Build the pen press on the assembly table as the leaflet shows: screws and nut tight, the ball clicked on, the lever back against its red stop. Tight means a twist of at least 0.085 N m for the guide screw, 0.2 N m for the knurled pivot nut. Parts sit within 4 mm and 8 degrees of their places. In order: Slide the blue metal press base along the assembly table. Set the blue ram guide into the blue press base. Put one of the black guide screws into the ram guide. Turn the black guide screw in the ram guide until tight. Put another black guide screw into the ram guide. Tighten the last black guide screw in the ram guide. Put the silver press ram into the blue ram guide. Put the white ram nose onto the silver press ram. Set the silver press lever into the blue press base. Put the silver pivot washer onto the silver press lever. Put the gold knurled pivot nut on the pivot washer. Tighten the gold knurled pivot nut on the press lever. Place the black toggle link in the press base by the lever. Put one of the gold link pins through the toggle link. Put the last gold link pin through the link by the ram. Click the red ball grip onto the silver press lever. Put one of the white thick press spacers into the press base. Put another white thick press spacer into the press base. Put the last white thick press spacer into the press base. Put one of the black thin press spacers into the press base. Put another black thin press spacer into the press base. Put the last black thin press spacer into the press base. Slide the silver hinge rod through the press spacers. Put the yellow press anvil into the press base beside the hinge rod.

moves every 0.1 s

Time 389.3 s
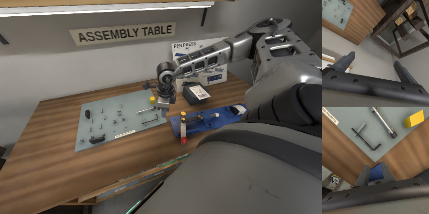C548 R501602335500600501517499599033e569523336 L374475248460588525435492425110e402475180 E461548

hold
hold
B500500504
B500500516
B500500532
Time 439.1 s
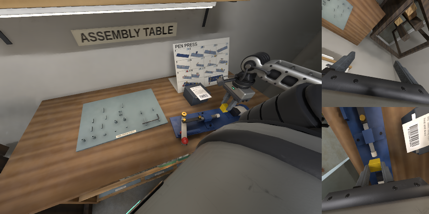C548 R579596341500600500481500598031e611542277 L374476248460588525435492425110e402475180 E461548

R543506509500497499500e501501490
R534512507500498500500
R519517504500499500500
R506519501
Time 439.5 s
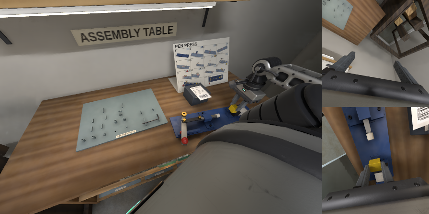C548 R591602343500600499478501598031e611542274 L374476248460588525435492425110e402475180 E461548

R500513500
hold
hold
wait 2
R500501500
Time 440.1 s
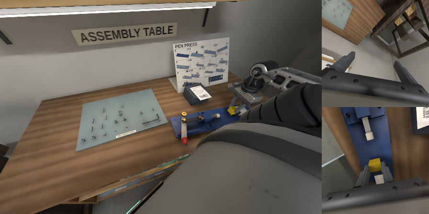C548 R591605343500600500478500598031e611542274 L374476248460588525435492425110e402475180 E461548

R501503501
R502507501
R502510500e499505500
R502509500
